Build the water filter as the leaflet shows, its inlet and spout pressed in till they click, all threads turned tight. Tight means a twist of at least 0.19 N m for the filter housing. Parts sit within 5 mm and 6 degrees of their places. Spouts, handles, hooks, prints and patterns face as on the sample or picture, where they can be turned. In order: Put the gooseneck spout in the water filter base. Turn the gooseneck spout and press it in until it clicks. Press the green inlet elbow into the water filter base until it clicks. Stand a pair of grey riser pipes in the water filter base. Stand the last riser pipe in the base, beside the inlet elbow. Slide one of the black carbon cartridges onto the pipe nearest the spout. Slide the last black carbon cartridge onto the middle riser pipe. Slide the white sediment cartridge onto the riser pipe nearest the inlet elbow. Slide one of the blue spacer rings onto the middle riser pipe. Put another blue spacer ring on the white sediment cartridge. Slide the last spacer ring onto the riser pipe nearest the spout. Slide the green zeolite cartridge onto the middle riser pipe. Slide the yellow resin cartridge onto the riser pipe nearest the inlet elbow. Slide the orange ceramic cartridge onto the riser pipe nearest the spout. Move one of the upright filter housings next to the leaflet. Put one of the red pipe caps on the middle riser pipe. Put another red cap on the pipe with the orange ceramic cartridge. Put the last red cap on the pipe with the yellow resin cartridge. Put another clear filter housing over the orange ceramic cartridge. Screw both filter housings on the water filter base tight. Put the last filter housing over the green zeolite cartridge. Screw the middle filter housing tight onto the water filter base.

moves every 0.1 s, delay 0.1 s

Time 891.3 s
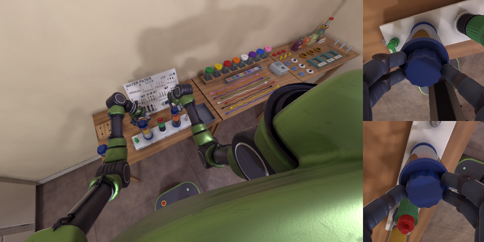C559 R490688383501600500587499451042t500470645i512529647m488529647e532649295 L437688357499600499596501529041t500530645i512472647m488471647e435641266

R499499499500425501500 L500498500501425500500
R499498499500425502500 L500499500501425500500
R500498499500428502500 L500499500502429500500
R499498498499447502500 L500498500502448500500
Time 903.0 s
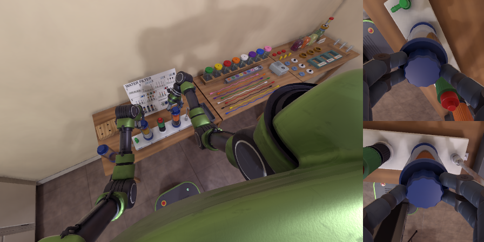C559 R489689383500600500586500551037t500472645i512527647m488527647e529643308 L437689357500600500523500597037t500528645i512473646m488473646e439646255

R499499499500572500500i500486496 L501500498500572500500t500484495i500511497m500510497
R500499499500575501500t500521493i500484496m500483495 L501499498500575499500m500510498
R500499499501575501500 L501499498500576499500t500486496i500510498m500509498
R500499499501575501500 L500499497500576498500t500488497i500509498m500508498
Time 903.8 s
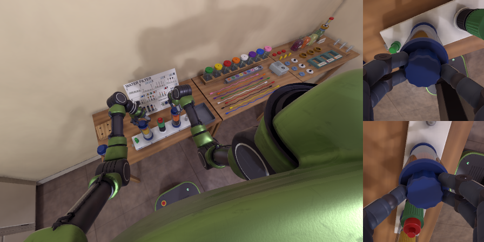C560 R490690383500600500560500420035t500474645i512526646m488526647e532650290 L437689357500600501599500488036t500527645i512474646m488474646e433635274

R499498499
L500499498
hold
R499498499500500500500 L500499498500500500500i500507499
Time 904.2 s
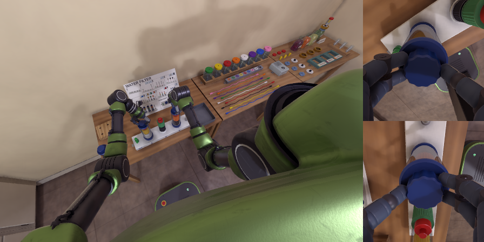C560 R490689383500600500555500416035t500474645i512526646m488526647e532650289 L437689357500600500598500481036t500527645i512474646m488474646e433635275

Lt500492498m500506499
Li500506499
Rt500513496i500489497m500488497 Lt500494499i500505499m500504499
R499498499500498500500t500505499i500496499m500496499 L500499498500498500500t500498500i500502500m500502500
R499499499500493500500t500499500i500501500m500501500 L500499498500493500500t500501500i500499500m500499500
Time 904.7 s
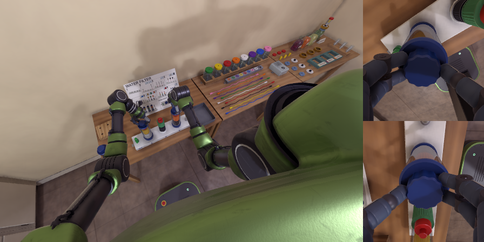C560 R489689383500600500555500416036t500474645i512526646m488527647e532650290 L437689357500600500598500481037t500527645i512473647m488473647e433635275

R500499498500474500500t500498500i500502500m500502500 L500500498500474500500t500502500i500498500m500498500
R500499498500453500500t500497500i500502500m500502500 L499500499500453500500t500503500i500497500m500498500
R500499498500436500500 L499500499500436500500t500502500
R499499498500429501500 L499499500501429500500m500499500
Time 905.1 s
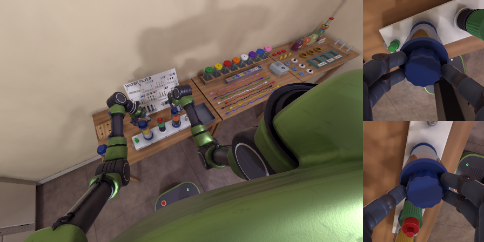C559 R490690383501600499582499443041t500471645i512529647m488529647e532650293 L437689357499600499598501520042t500530645i512471647m488471647e434639269

R499499498500426501500 L500498499501426500500
R499499498500425502500 L500498499501425500500
R500498499500424502500m500501500 L500498499501425500500
R500498499500428502500 L500499500502429500500t500499499
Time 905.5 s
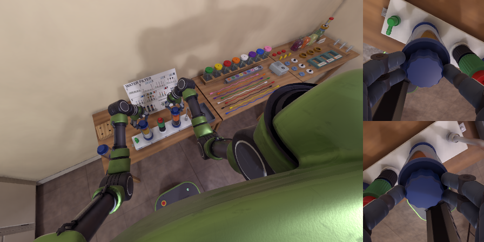C559 R490690383501600500598499520042t500470645i512529647m488529647e531645304 L436689357499600498554502584044t500531646i512470647m488471647e437645258

R499498499500447501500i500501500 L501499500503448500500
R499498498 L501499500t500498499
Lt500499500
R500498498499496500500 L500498499501496500500t500500501
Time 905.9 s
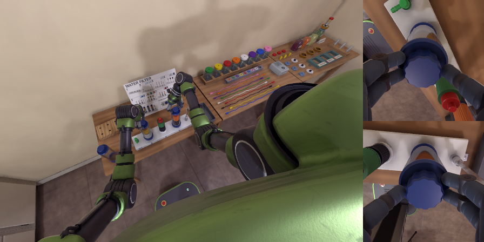C560 R489689383500600500579500561043t500470645i512530647m488530647e528642310 L437689358500600500512500599042t500530645i512470647m488471647e440647254

R500499498t500499501 Lt500501501
hold
hold
R500499499501502500500t500504500i500496500m500496500 L500500499499501500500t500496500i500504500m500504500
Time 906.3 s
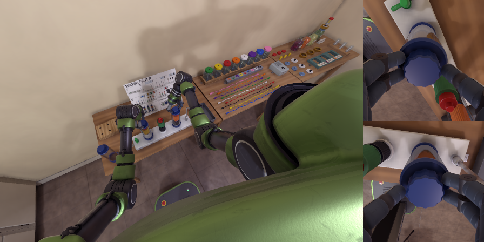C559 R489689383500600499579501562044t500469646i512530647m488530647e528641311 L437689358500600501511500599043t500531646i512470647m488471647e440647254

R500499499501507500500t500506499i500496499m500495499 L500500498499506500500t500494499i500504499m500504499
R500499499501525500500t500503500i500497500m500496500 L500500498499525500500t500497500i500503500m500503500
R500500499500546500500t500505499i500496499m500496499 L500500498500547500500t500496499i500504499m500504499
R500500499500563500500t500510497i500492498m500492498 L501499498500564499500t500490497i500507498m500508498
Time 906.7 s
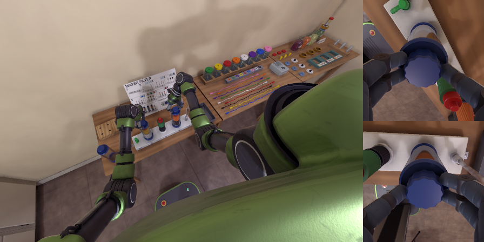C560 R489689383500600500590500545038t500472646i512527646m488527647e529643308 L437689357499600499530501595038t500528646i512473647m488473647e439646255

R499500499500572500500t500514495i500490497m500490497 L501499498501572499500t500486496i500510498m500509498
R499499499500575500500t500512496i500492498m500491498 L501499498501575499500t500488496i500507498m500508498
R500499499501575501500t500512497 L501499498501576499500i500507498
R500499499502575501500m500491498 L501499497500576499500t500489497
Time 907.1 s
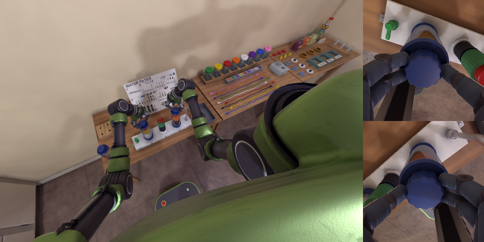C560 R490690383501600499595499468036t500473645i512526646m488526646e532648296 L437690357498600500589501546036t500527645i512475646m488474646e435642263

R500499499502571501500i500491498 L501499497500572498500i500507499
R500499500502553501500 L500498497499553498500t500488497
L500498497499531498500i500508498m500508498
hold
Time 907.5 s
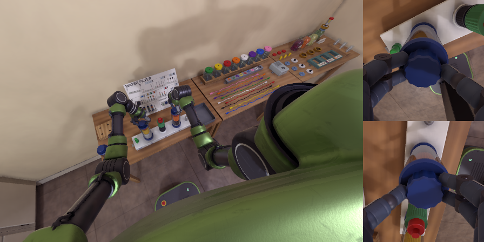C560 R490690383499600500558500418036t500474645i512526646m488526646e532650290 L437690357500600500599500484036t500527645i512474646m488474646e433635274

R499498499t500511497i500492498 Li500508498
Rt500510497m500491498 Lt500489497
Rt500509498i500492499
Rt500507498i500494499m500494499 L500498498500499500500t500492498i500506499m500506499
R500498499500498500500t500502500i500498500m500498500 L500499498500497500500t500497500i500502500m500502500
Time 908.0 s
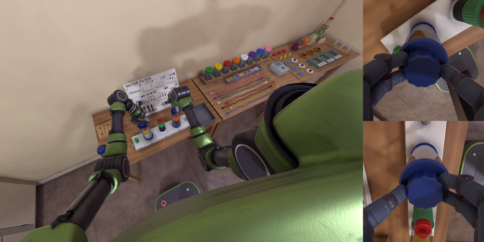C560 R490690383500600500555500416036t500474645i512527646m488527646e532650289 L437690357500600500598500480036t500527645i512474646m488474646e433635274

R500499499500493500500t500499500i500501500m500501500 L500499498500492500500t500501500i500499500m500499500
R500499498500474500500t500498500i500502500m500502500 L500499498500473500500t500502500i500498500m500498500
R500499498500454499500t500498500 L500499498500453500500i500498500
R499499498500437500500 L500499499500436500500
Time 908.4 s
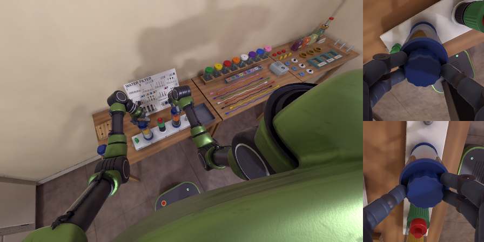C559 R490690383500600500571499430041t500471645i512529646m488529647e532650291 L437690357499600499600501502040t500530645i512472647m488472646e434637271

R499499498500429501500 L500499500501428500500m500499500
R499499498500426501500 L500499500501426500500
R499499499500425502500 L500499500501425500500
R500498499500425502500 L500499500501425500500
